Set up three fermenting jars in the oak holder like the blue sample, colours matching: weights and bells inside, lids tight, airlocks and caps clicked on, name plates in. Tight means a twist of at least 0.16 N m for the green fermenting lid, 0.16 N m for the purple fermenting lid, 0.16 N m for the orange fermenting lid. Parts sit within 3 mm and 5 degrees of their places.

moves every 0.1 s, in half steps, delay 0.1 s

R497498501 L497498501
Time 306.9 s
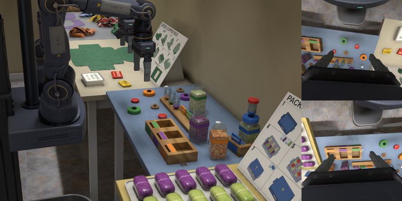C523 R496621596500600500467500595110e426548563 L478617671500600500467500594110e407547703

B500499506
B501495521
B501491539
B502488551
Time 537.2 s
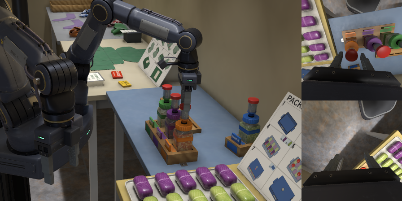C523 R454630446500600500547500588076e401551502 L534637565500600500493500600053e464562599

L492456507500500500536
L475440518
L455434531
L442440538
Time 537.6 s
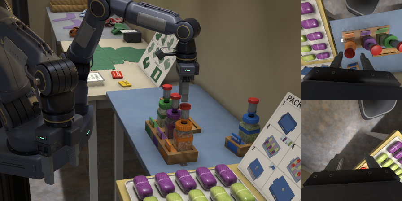C523 R454630446500600500547500588076e401551502 L530628567500600500493500600057e462559601

L442456538e448464536
L456472529
L472484519
L487494511
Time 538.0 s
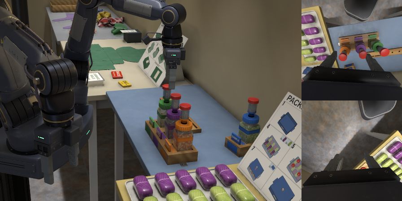C523 R453630446500600500547500588076e401551502 L520619574500600500493500600089e451551610

hold
hold
hold
hold
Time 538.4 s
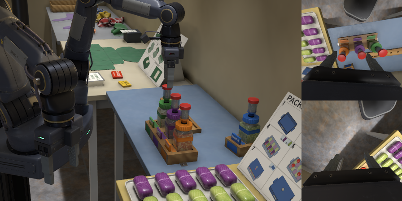C523 R454630446500600500547500588076e401551502 L519619575500600500493500600089e450550611

hold
hold
hold
hold
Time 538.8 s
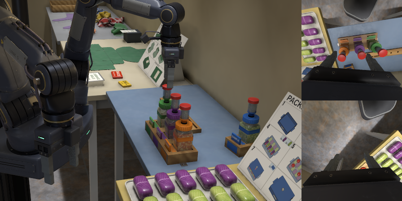C523 R454630446500600500547500588076e401551502 L519619575500600500493500600089e450550611

done
